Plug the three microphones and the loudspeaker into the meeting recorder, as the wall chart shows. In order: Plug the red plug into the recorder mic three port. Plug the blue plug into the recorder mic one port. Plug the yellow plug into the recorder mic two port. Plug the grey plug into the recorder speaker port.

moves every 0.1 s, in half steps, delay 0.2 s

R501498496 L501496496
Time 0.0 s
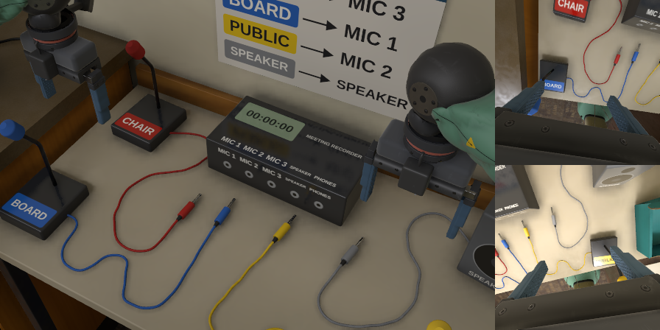C545 R553644372500600500585500448110e617607264 L430644427500600500585500447110e312607383

hold
Le510480501
Le509468497
Le510468498
Le510468498
Le512466498
L500496498e512468498
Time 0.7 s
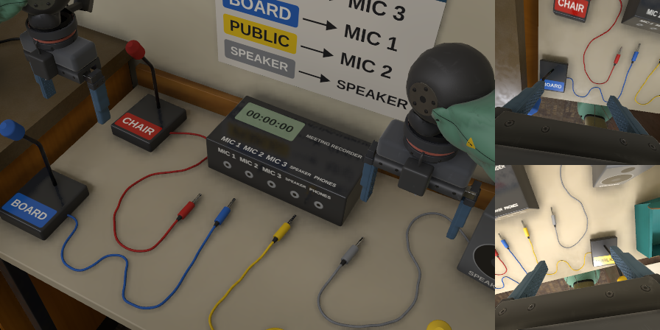C545 R553644372500600500585500447110e617607264 L430644427500600500585500447110e312602382

Le512476500
hold
R500496498
hold
hold
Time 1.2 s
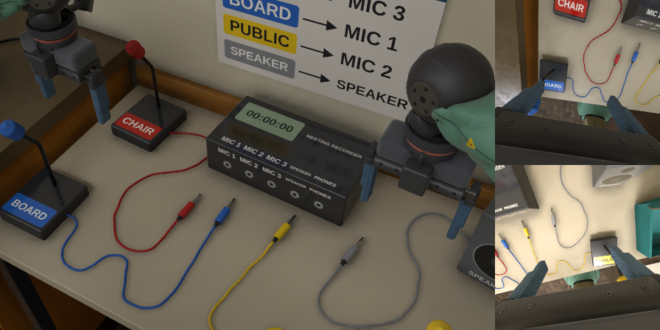C545 R553644372500600500585500447110e617608264 L430644427500600500585500447110e312596380

hold
Re495490507
Re492464499
Re486444496
Re482436495
Re481436495
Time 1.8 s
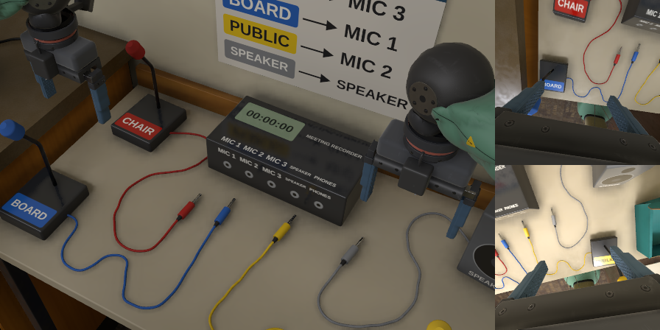C545 R553644372500600500585500447110e616603263 L430644427500600500585500447110e312596380

Re478436497
Re476438498
Re474438500
Re469436502
Re467438503
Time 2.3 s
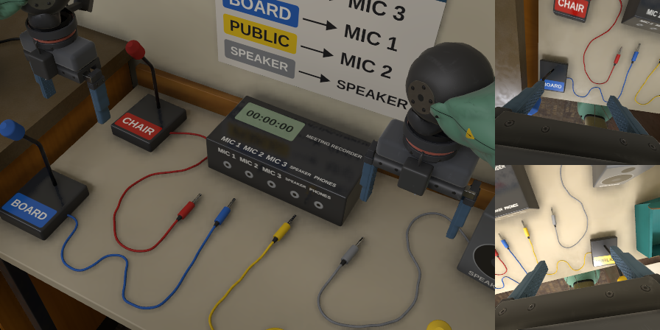C545 R553644372500600500585500447110e611585259 L430644427500600500585500447110e312596380

Re463440505
Re461440506
Re458442508
Re456442510
Re454442511
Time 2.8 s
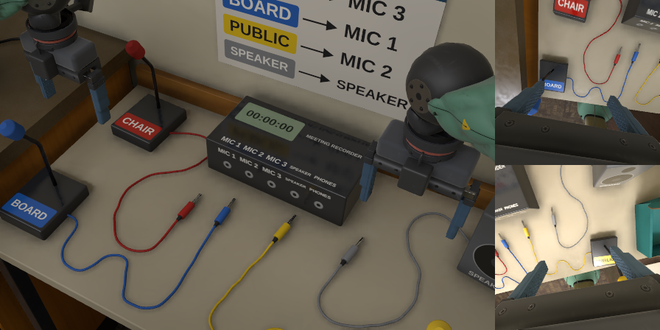C545 R553644372500600500585500447110e603566257 L430644427500600500585500447110e312596380

Re449442515
Re447446516
Re445450518
Re443452518
Re440454521
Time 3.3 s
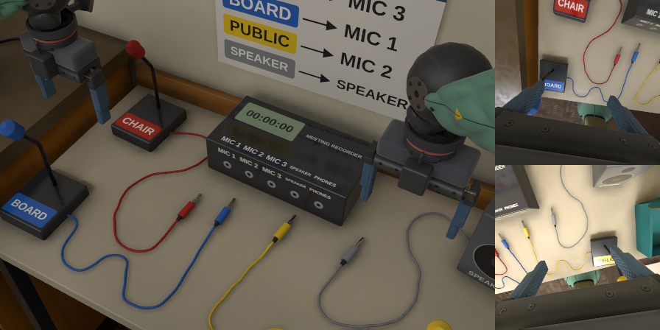C545 R553644372500600500585500447110e590549256 L430644427500600500585500447110e312596380

Re448462521
hold
hold
hold
hold
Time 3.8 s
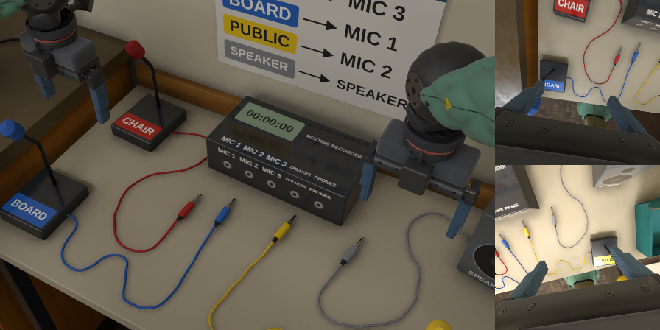C545 R553644372500600500585500447110e577537257 L429644427500600500585500447110e312596380

hold
R496506514502500502460e516528531 L507504495500500500460
R495516536503500505460e538556544 L517512494502500500460
R497528562505500507460e557590563 L535524493502500500460
R496534584506500511500e567616577 L552534490500500500460
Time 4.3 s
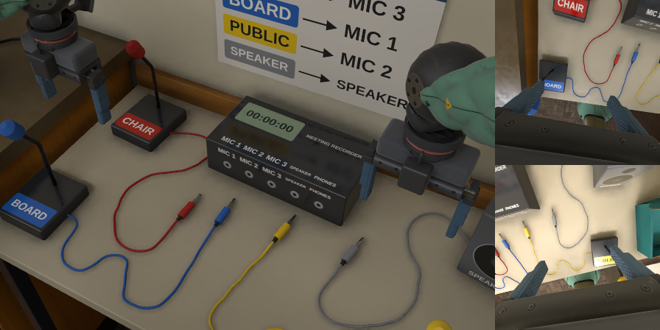C545 R552644373499600500585501448110e578539258 L430644427500600500585500447110e313596380

R494536592508500513500e561624580 L560538489500500500460
R492534594510500514500e530602581 L561540487500502500464
R488530591510500512460 L557540486
R484530593510500512460 L555540486
R486534595510498512460 L557542486
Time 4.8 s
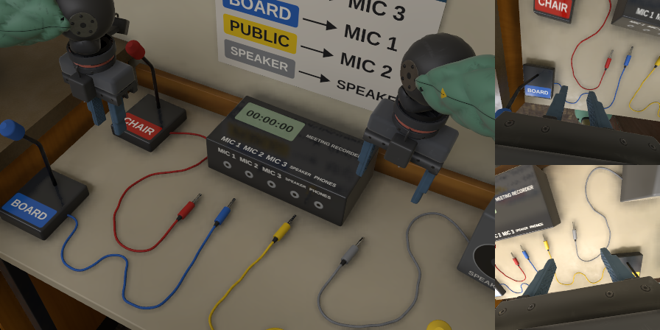C545 R552654395490599505585511448070e592564274 L444654425499600500585501447030e323592386

R492538592508498511471e482572582 L558546488e566496532
R492538592508500513500e478574582 L558548488e566498532
R490538592510500514500e474578581 L554546488e564502530
R491540590510500512500e472582579 L550548487e560508529
R489540585509500509500e468584576 L544544488e557512527
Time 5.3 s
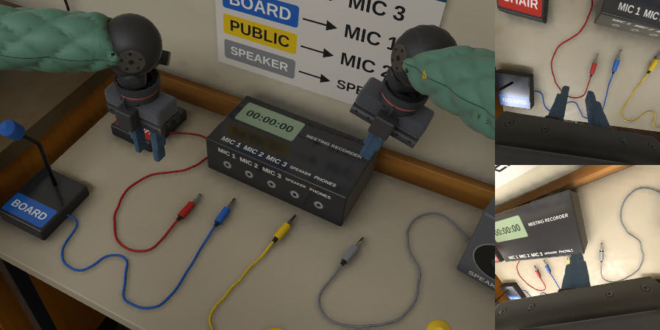C545 R549664421479597512583524450000e589580293 L459667422499600500585501447030e337591393

R492532568507500507500e468570566 L532532491e547510521
R495522546 L521520493
R499506522504500501500
R497498504 L503498496
hold
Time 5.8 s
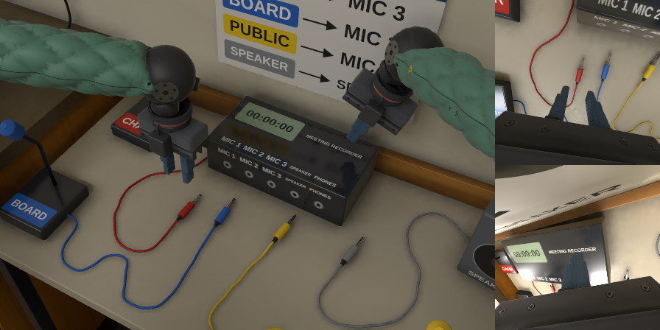C545 R547674442471594517581533451000e583595308 L469678421499600500585500447030e348592398

L501496496500502500500
L500498498
hold
hold
hold
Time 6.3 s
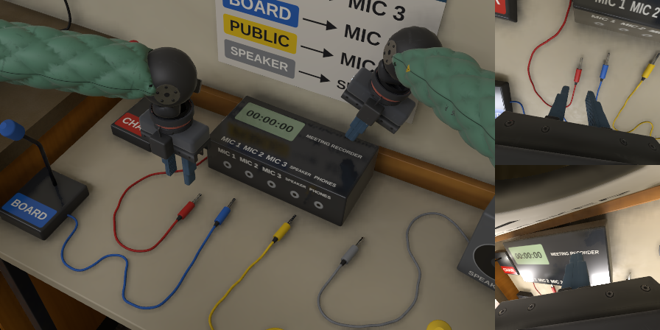C545 R547674442471594518581534452000e582596309 L469678420500600500584500446030e348592398

R501494494 L501494494
R501492494 L501492494
R501492494
hold
hold
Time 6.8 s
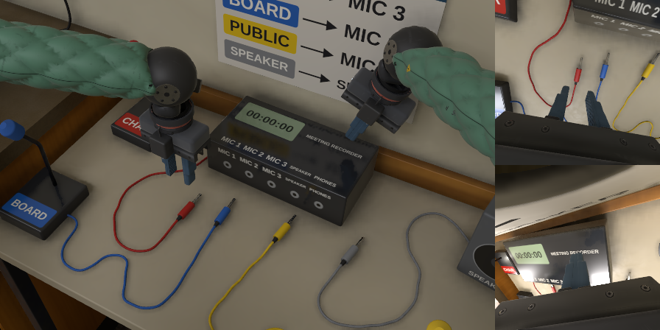C545 R547674442471594518581534452000e582595308 L469678420500600500584500446030e348592398

R500500498 L501498496
R502514498 L501512496
R504530501500500502500 L500530498
R502538500 L502556500500498500500
R500538498 L502578500e517560525
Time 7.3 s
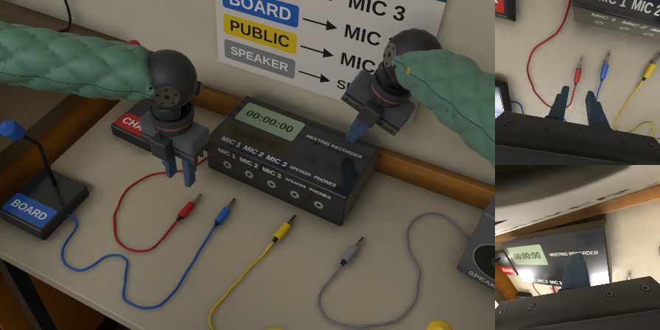C545 R547676442471594518581534452000e583596309 L469680420500600500584500446030e348592398

R500530498 L500584498e517566525
R500520498 L498578498
R500520498 L500554498
L502534498
L502512498
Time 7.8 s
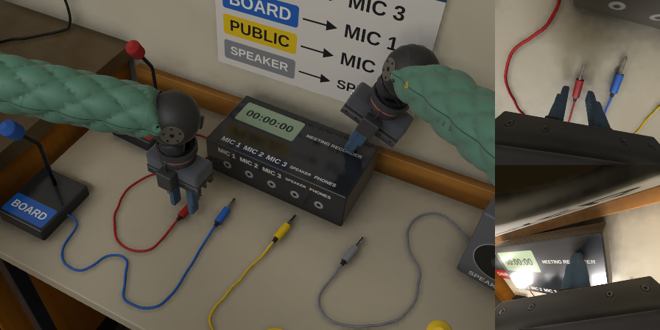C545 R547682442470594518580535452000e583601310 L469700420500600500585500447030e350604403

hold
hold
L500498498500498500470
hold
hold
L502496500
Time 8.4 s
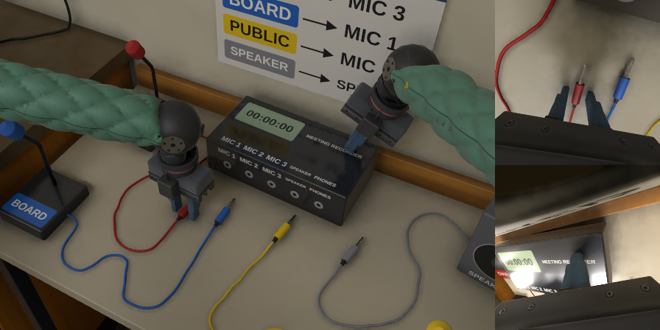C545 R547682442470594518580535452000e583601310 L469703420500600500585500447030e351606403

hold
hold
hold
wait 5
L518484499
L539472496502502500500
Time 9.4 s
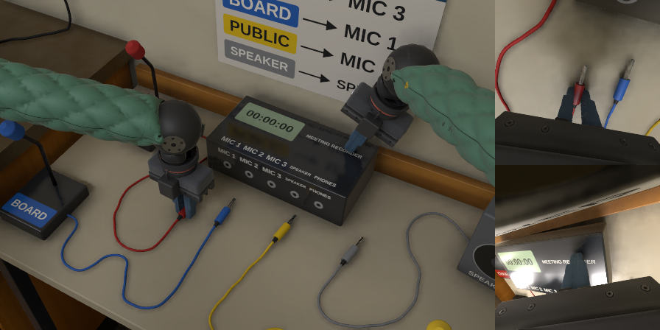C545 R547682442470594518580535452000e583601310 L470703420500600500585500448014e351606403

L570470492e572484517
L592476492500498500500e594486520
L609480490e608492520
L606484492e609496516
L583490498e587500511
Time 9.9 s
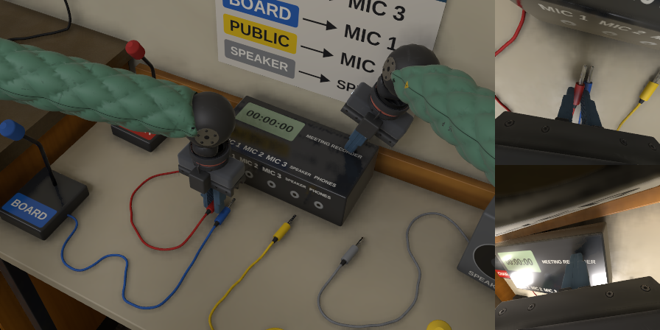C545 R547682442470594518580535452000e583601310 L486698419500600500585500448014e364602406

L561492501500498498500
L530496500
hold
hold
hold
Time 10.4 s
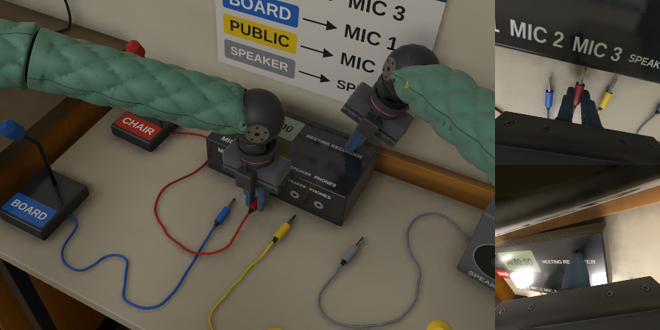C545 R547682442470594518580535452000e583601310 L503696419500600500586500449014e383601408

L502498500
L503500505
L505500509
L508498511
L512498514
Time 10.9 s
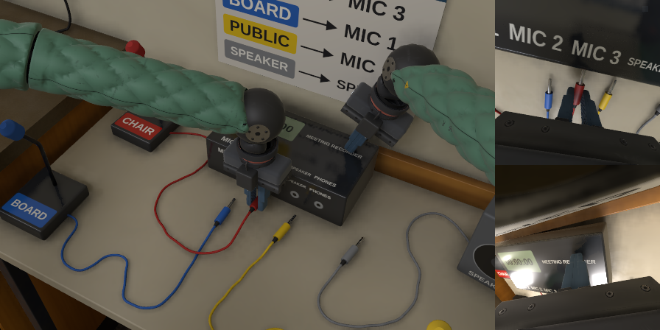C545 R547682442470594518580535452000e583601310 L503697420500600500586500448014e383601408

L511498518
L513496520
L515496522
L515496522e528506502
L517498525
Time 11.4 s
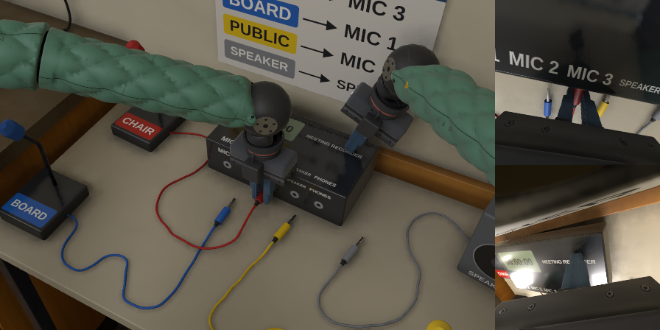C545 R547682442470594518580535452000e583601310 L506697424500600499586500448014e386603409

L513498522
L508496513
L501496504
L500496498
L499496496
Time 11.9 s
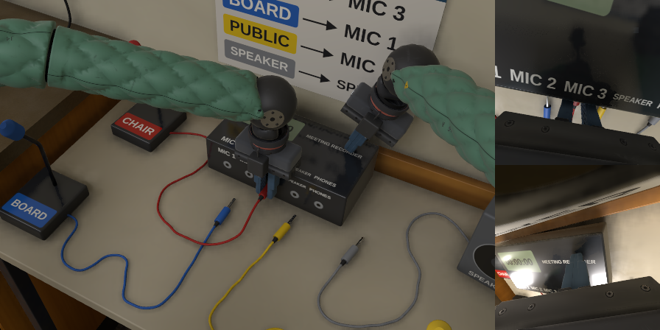C545 R547682442470594518580535452000e583601310 L508697427499600498586500448014e389603409

hold
hold
L501496496502500500517
hold
hold
hold
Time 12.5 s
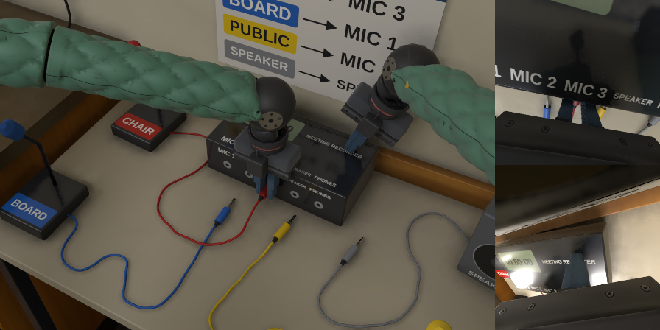C545 R547682442470594518580535452000e583601310 L508697427500600500586500448014e388603409

hold
hold
L496492497
L491480495
L476472486
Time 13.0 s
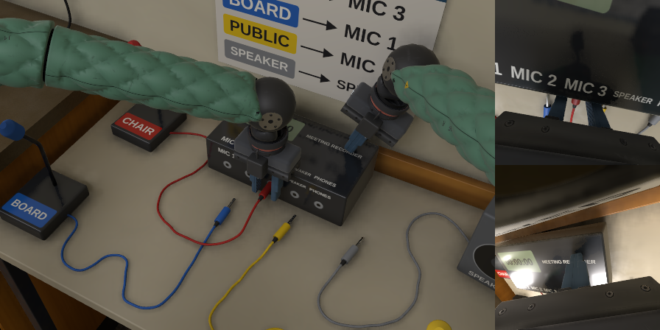C545 R547682442470594518580535452000e583601310 L507697426500600500586500448031e388603409

L451468475500498500500e458486494
L434472468500496500500e441486491
L426478465500494500500e435494490
L436488468e447500492
L453492477500496502500
